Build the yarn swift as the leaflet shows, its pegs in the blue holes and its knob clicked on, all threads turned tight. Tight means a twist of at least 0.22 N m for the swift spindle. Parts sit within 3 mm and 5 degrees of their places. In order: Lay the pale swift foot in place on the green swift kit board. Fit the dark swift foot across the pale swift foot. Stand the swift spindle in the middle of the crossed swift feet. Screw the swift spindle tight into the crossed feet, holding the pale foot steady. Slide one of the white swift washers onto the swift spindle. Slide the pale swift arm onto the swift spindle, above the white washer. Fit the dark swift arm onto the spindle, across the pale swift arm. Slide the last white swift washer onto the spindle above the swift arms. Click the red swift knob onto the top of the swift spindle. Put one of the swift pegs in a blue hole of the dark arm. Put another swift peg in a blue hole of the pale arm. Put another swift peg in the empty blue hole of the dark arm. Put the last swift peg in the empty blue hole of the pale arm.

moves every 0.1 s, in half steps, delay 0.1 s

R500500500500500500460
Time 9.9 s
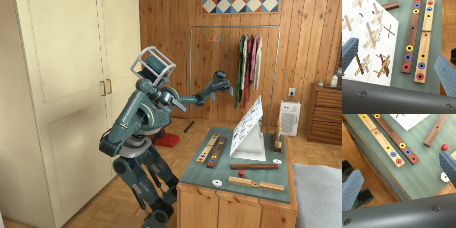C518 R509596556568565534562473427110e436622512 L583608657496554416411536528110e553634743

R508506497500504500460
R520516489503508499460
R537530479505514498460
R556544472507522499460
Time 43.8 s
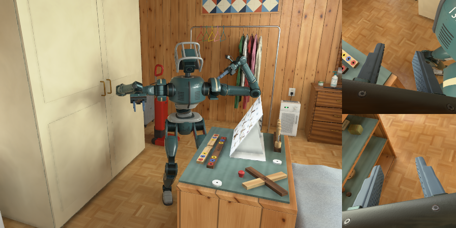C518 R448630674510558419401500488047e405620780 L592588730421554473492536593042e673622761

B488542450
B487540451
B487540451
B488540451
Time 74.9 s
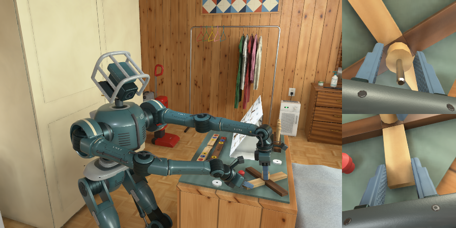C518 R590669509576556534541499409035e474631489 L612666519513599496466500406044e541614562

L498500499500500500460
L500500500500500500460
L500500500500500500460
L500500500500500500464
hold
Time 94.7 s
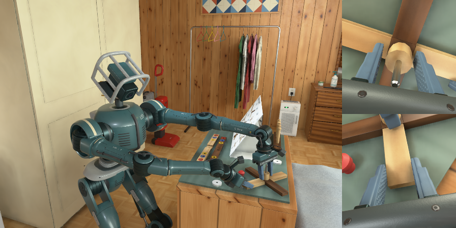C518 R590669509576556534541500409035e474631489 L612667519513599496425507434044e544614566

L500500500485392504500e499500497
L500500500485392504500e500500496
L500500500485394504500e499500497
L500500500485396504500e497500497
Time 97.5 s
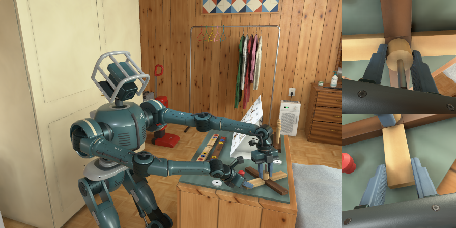C518 R590669509576555534542499409035e473632489 L611666520511599495599489499034e543614564

L506504496516608489500e500502500
L508504497514608488500e501500503
L508502497513606490500e503500503
L508502497513606490500
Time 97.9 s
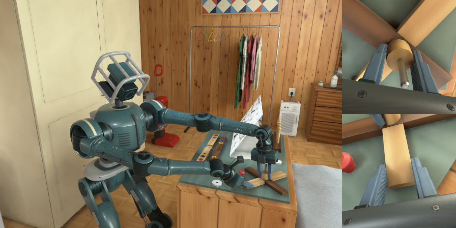C518 R590669509576556533541499409035e474631489 L611667520512599496566489426034e543614564

L506500496512608492500
L506500496511606494500
L505500498511606494500
L504500500514606493500
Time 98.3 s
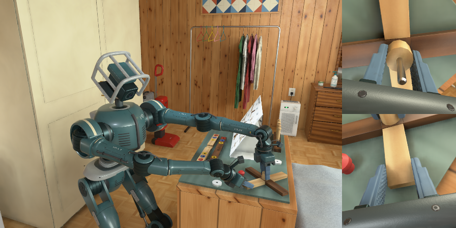C518 R590669509576556533540500408035e474631489 L612667519513599496491497400032e544614565

L504500502514606493500
L502500501517606492500
L502500501517608490500
L504504502519608491500
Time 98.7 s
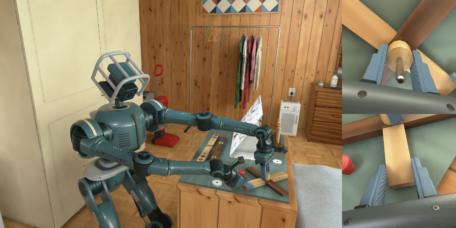C518 R590669509576555534540501408035e474632489 L612666519512599493416506446033e545614568

L504506502520608489500
L504506500518606488500
L503506497517606490500
L503506497516608487500
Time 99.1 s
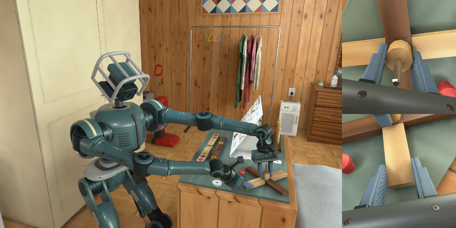C518 R590669509576556534541499409035e474632489 L612666520511599494402512514034e543614565

L504506495516610489500
L505506493515608491500
L503504493513608490500
L502502494511606494500
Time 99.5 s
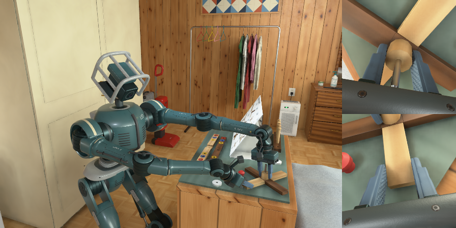C518 R590669509576557533541499409035e474631489 L612667520513599496452510587034e544614567

L502502496513608495500
L501500494513608495500
L500500496513602495500
L501500498508566497500
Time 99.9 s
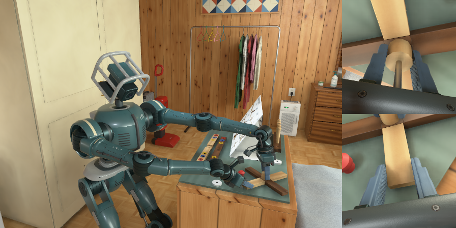C518 R590669509576556534541500409035e474631489 L612667519513599495521502598033e543615565

L500500500504526500500
L499500502503504499500e497500497
hold
hold
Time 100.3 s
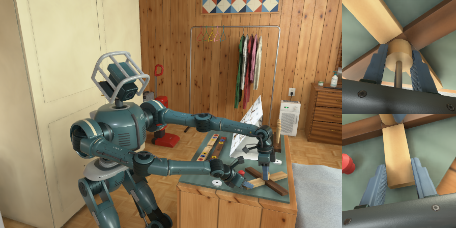C518 R590669509576556534541501409035e474632489 L612667519513599495540500592032e543615565

L500500500503500499512
hold
hold
hold
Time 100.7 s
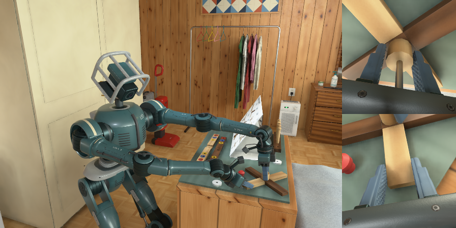C518 R590669509575556534541500409035e474631489 L612667519513599495540499592044e543615564

L500500500500496500500e504498506
L500500500495460502500e507498509
L500498500488416503500e506498507
L500498500485396504500e505498504
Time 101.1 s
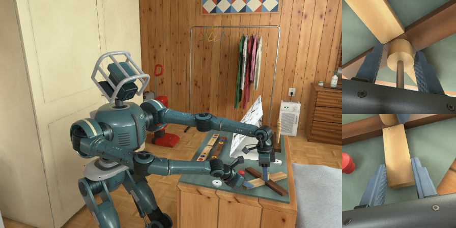C518 R590669509575556534541500409035e474631489 L612667519513599495510503599044e544614566

L500500500485394504500e505498504
L500500500484394506500e504500502
L500500500484394506500e503500503
L500500500485392504500
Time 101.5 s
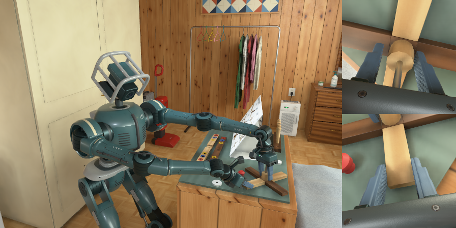C518 R590669509575556534541500409035e474631489 L612667519513599495435512575044e544614567

L500500500487392505500
L499500502484392506500e499500497
L498500499484394506500
L501498503485392504500e505500504
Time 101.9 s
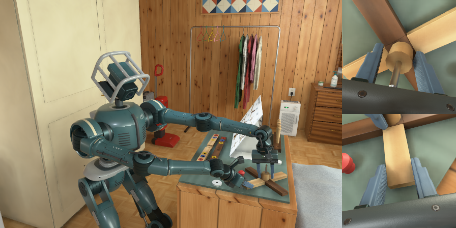C518 R590669509576556534541500409035e474631489 L612667520513599495401513502044e544614566

L499500497485394504500e504500502
L500500500485394504500e503500499
L500500500485392504500e500500496
L500500500487392505500e500500496
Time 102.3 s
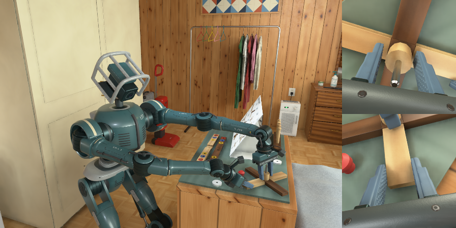C518 R590669509576556534541500409035e474632489 L612667519513599495423508436044e544614566

L500500500485394504500e499500493
L500502500484394506500e499502497
L500500500484394506500e498500499
L499498502487392505500e498498499
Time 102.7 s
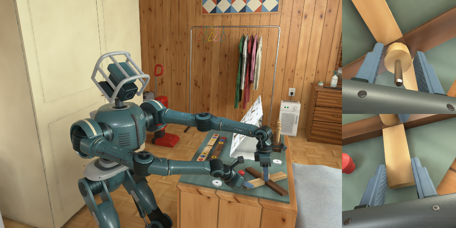C518 R590669509576556534541500409035e474631489 L612667519513599495493496400044e544614565

L499500502487392505500e497502492
L500500500485394504500e498502495
L500500500485392504500e499500497
L500498500485394504500e498498499
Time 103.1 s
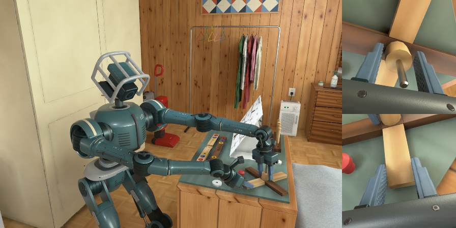C518 R590669509576556534541500409035e474631489 L612667519513599496568488427044e543615565

L498500499484394506500e498500499
L498502499484394506500e498502499
L500500500485392504500e501500498
L500500500487392505500e502500501
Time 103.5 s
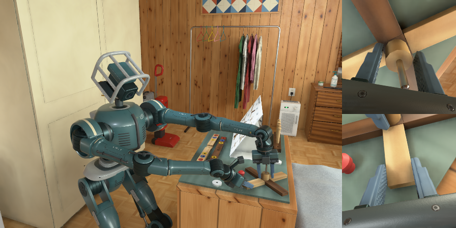C518 R590669509576556534541500409035e474631489 L612667519513599496599487501044e543615564

L498498499487398505500e500498504
L499500502489434504500
hold
L500500500500496500500
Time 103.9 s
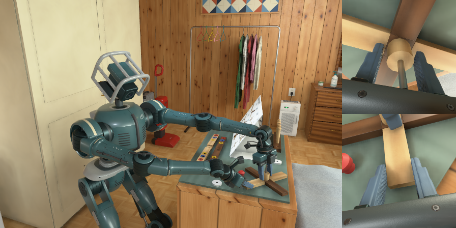C518 R590669509576556534541500409035e474631489 L612667520513599495581492557044e543614565

hold
hold
L501500503500500500460
L500500500500500500460
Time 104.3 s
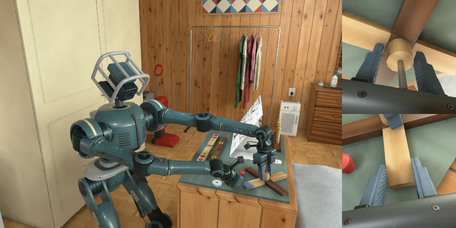C518 R590669509576556534541500409035e474631489 L612667519513599496581492558040e543614565

L500500500500500500460
hold
L500500500500506500500
L500500500506542496500e499500497
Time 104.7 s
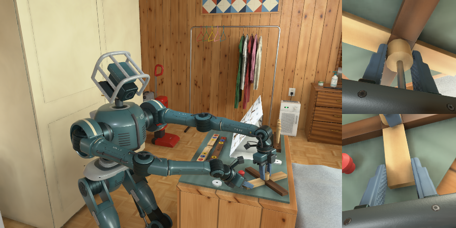C518 R590669509576556534541500409035e474632489 L612667519512599495581493558034e543614565

L503500499511582494500e498502495
L503502499515602491500e495502491
L504504500517606490500e498502495
L504504500518608488500e499502497
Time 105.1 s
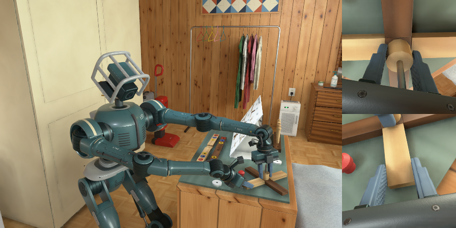C518 R590669509576555534541499409035e473632489 L611667520511599494599489500034e543614565

L505504498516608487500e501502498
L506504496516608489500e501502498
L507504494513608490500
L507504494513608490500
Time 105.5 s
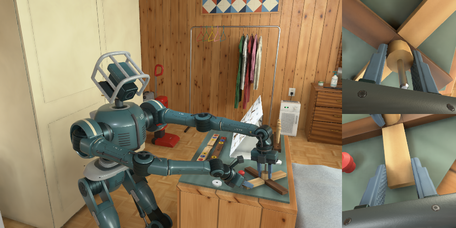C518 R590669509576556534541499409035e474631489 L611667520512599497567490427034e543614565

L506502496512606492500
L506502496511606494500
L506502496511608494500
L505500498511608494500
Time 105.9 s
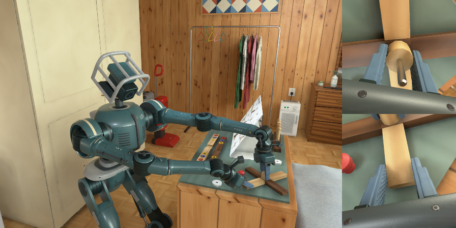C518 R590669509575556534541500409035e474631489 L611667520513599497493497400033e543614565

L504500500514608493500
L502500501517608492500
L501500503517606492500
L501502503519606491500
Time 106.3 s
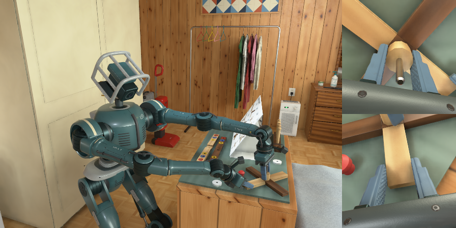C518 R590669509576555534540501408035e474632489 L612667519512599493423505437033e545614568

L504504502520608489500
L504506500518608488500
L504506500518606488500
L505506498516608487500
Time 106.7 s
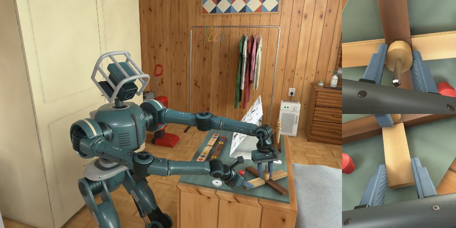C518 R590669509576556534541499409035e474631489 L611667520511599494402512513034e544614567

L504506495516608489500
L502506494516610489500
L502506494516612489500
L504504495515610491500
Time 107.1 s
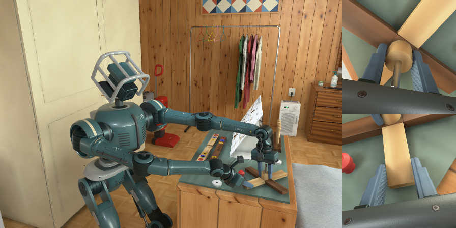C518 R590669509576556533541499409035e474631488 L611667520512599496442511581035e545614567

L504504495514610493500
L504504495511610494500
L506504496511606494500
L506502496506570496500
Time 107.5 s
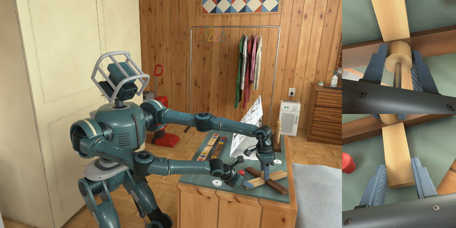C518 R590669509576556533540500409035e474631489 L611667520513599496519501598034e543615565

L503500497501528498500
L500500500
hold
hold
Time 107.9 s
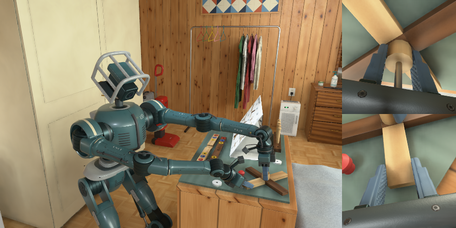C518 R590669509576556533540500409035e474631489 L612668519513599495539500592033e543615565

L500500500500500500511
hold
hold
hold
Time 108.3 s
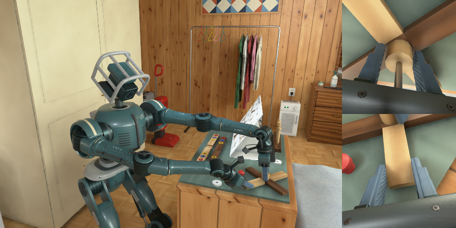C518 R590669509575556534541500409035e474631489 L612668519513599495539500592044e543615565

L499500502500496500500
L499500502497464503500e502500505
L500498500489426504500e502498505
L499498497488406503500e503498503
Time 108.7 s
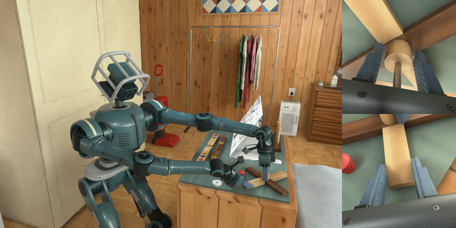C518 R590669509575556534541500409035e474631489 L612668520513599495520502598044e544615566

L500500500487402505500e504500502
L500500500487402505500e503500503
L500500500487400505500
L501500498487402505500e502502501
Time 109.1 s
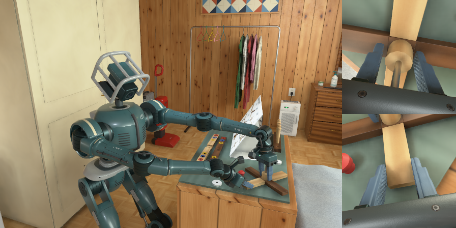C518 R590669509575556534541500409035e474631489 L612667520513599495441511580044e544615565

L499500497485402504500e508500508
L502500501487402505500
L500500500487400505500e502500501
L498500499487402505500
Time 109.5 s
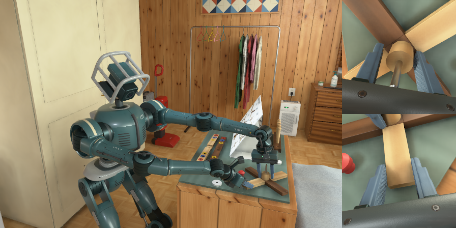C518 R590669509575556534541500409035e474631489 L612668519513599496402514517044e544615566

L501500503488406503500e505498509
L499500497492440503500
L502500501497478501500
Le506502507
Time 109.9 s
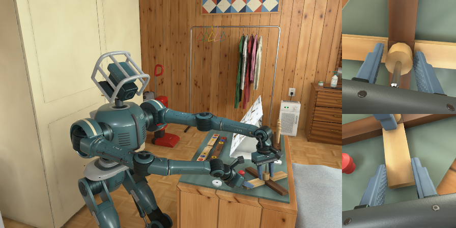C518 R590669509575556534541500409035e474631489 L612667519513599496405512471044e543615565

L500500500500500500500e509500515
hold
hold
L500500500500500500460
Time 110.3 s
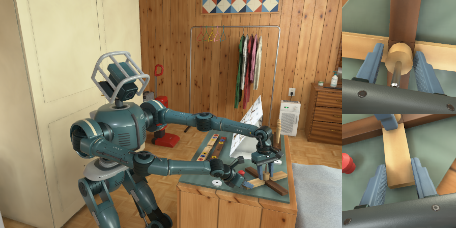C518 R590669509575556534541500409035e474631489 L612668519513599496405512471044e544615567

L500500500500500500460
L500500500500500500461
hold
L502500501501504498500
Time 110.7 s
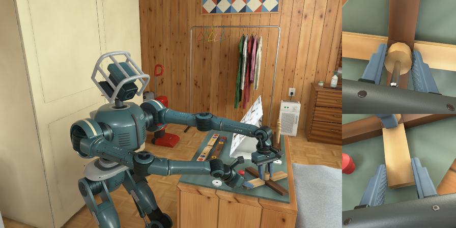C518 R590669509576556534541500409035e474632489 L612667519513599495405511471034e544615566

L502500501506534496500
L502502501511572494500
L504504500515590491500
L503504497515594491500
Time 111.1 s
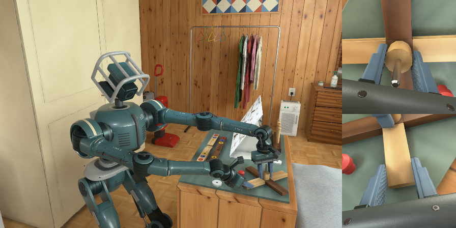C518 R590669509576556533540500408035e473632488 L612667520512599494401512512035e544615567

L502504494515596491500
L501504494515594491500
L499506491509562493500
L502504494502526494500
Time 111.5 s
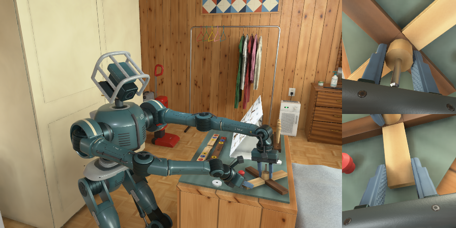C518 R590669509576556533541499409035e473631488 L612667520512599496425512566034e544615565

L504504495
hold
R501500498504502502512 L504504495499502497510
hold
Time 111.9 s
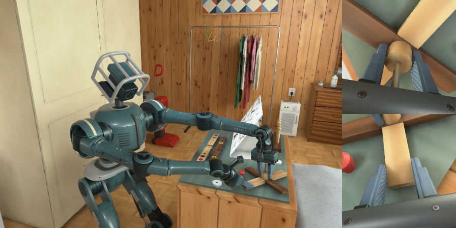C518 R590669509576556534541499409035e473632488 L611667520512599496427512567035e544615567

R502500501502500501500 L506502496
hold
hold
hold
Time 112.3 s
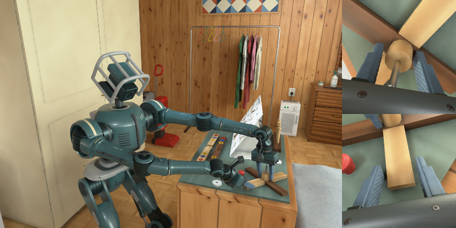C518 R590669509576556534541500409047e474632489 L612668519513599495428513568044e544615566

hold
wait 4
R500500500500500500460 L500500500500500500460
R500500500500500500460 L500500500500500500460
R500500500500500500460 L500500500500500500460
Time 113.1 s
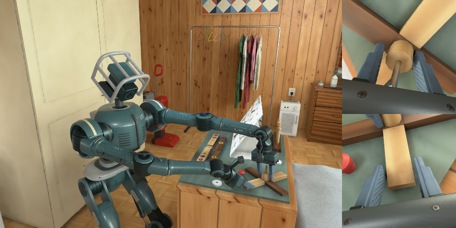C518 R590669509576556534541500409036e474632489 L612668519513599495428513568036e544615567

R500500500500500500490 L500500500500500500490
R500500500500500500490 L501500498500500500490
R501500498500500500490 L501500498498500499490
L502500496498500499490
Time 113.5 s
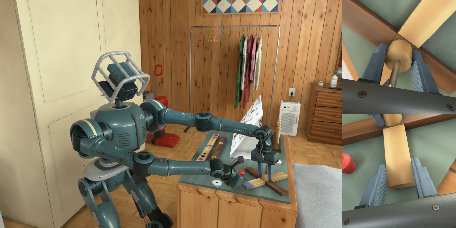C518 R590669509576556534541500409035e474632489 L612667520513599496428512568035e544615566

hold
R500500500 L502502496502520496500
L502502496507564494500
L502504496511598494500
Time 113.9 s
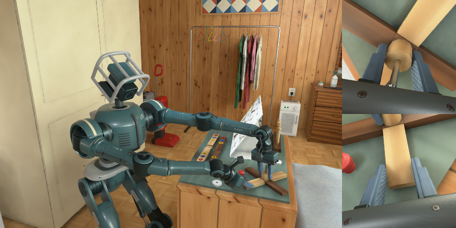C518 R590669509576556534541499409035e473632489 L612667520513599496443511581035e545614567

L503504497514608493500
L505504498512610492500
L506502496511610494500
L506502496509590495500
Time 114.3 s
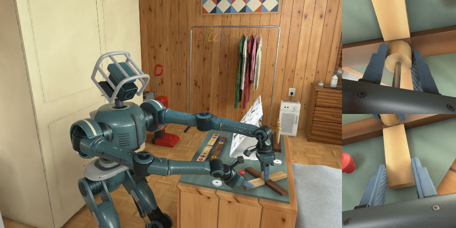C518 R590669509575556534541500409035e474631489 L612667520513599496520501598033e543615565

L503502497503546497500
L502500501
L502500501500502500490
L500500500e505498509
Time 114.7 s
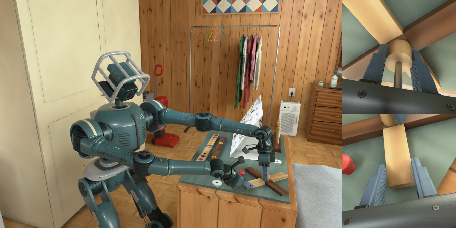C518 R590669509576556534541501409035e474631489 L612668519513599495539500592033e543615565

Le508498512
hold
L500500500
hold
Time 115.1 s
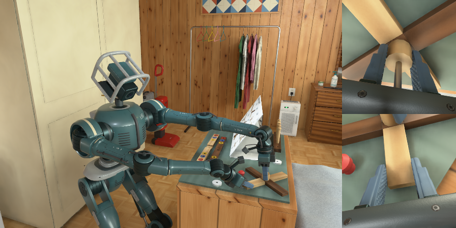C518 R590669509575556534541501409035e474631489 L612668519513599495539500592033e544615566

hold
L500500500503516499500
L500500500503530497500
L500500500503524499500
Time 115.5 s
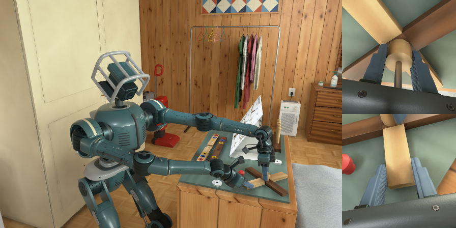C518 R590669509576556534540501409035e474631489 L612668519513599494548499588033e545615568

L499500502
hold
hold
hold
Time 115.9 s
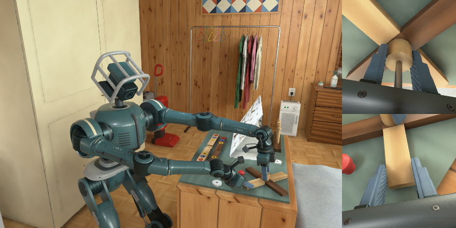C518 R590669509576556534541501409035e474631489 L612668519513599494551499586032e544615567

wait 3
L497500503
hold
L499500502
hold
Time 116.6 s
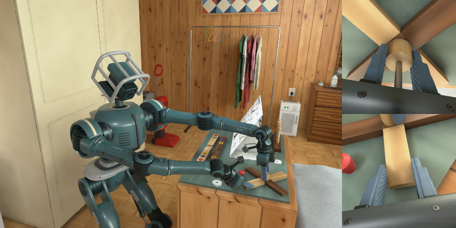C518 R590669509575556534541501409035e474631489 L612668519513599494551499586032e545615569

R501500498498500499512 L499500502503500499512
hold
hold
hold
